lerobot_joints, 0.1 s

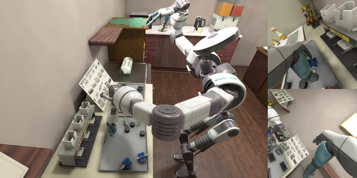R joints 131 74 -33 128 -84 93 -155, 462 -306 567, 48 -1 -88, 78 46 42, 119, tips 21 -14 152, 30 130 154, 6 130 155. L joints 134 43 -115 104 79 -105 149, 718 296 69, 0 -1 -100, 4 -100 1, 47, tips 22 -12 153, 22 -104 155, 9 -54 81. Torso joints 423. Base. Camera 535 927 867, 6 -80 -59, -100 -8 1
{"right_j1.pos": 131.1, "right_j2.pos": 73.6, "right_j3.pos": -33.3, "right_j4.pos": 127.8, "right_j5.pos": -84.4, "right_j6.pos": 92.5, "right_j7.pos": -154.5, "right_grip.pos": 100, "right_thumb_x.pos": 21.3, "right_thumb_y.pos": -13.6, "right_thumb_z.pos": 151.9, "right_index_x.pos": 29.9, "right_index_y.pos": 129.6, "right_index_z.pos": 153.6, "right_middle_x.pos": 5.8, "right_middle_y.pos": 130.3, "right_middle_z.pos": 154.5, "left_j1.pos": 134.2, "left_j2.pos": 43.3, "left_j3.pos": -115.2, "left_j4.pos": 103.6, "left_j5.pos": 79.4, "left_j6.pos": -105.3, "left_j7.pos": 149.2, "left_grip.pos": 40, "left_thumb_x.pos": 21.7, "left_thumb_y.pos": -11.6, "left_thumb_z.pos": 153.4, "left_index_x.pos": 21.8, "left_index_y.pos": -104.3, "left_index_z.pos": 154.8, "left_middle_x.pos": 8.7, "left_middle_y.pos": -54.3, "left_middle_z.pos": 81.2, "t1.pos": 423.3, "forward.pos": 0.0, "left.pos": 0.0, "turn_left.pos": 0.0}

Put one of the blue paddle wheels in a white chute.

{"right_j1.pos": 131.1, "right_j2.pos": 73.6, "right_j3.pos": -33.3, "right_j4.pos": 127.8, "right_j5.pos": -84.4, "right_j6.pos": 92.5, "right_j7.pos": -154.5, "right_grip.pos": 100, "right_thumb_x.pos": 21.2, "right_thumb_y.pos": -13.5, "right_thumb_z.pos": 151.9, "right_index_x.pos": 30.0, "right_index_y.pos": 129.5, "right_index_z.pos": 153.6, "right_middle_x.pos": 5.7, "right_middle_y.pos": 130.2, "right_middle_z.pos": 154.5, "left_j1.pos": 136.1, "left_j2.pos": 43.1, "left_j3.pos": -114.4, "left_j4.pos": 103.9, "left_j5.pos": 76.6, "left_j6.pos": -103.8, "left_j7.pos": 140.4, "left_grip.pos": 27, "left_thumb_x.pos": 22.5, "left_thumb_y.pos": -28.3, "left_thumb_z.pos": 152.5, "left_index_x.pos": 22.7, "left_index_y.pos": -88.7, "left_index_z.pos": 154.0, "left_middle_x.pos": 8.8, "left_middle_y.pos": -54.4, "left_middle_z.pos": 78.9, "t1.pos": 423.4, "forward.pos": -0.2, "left.pos": -0.1, "turn_left.pos": 0.0}
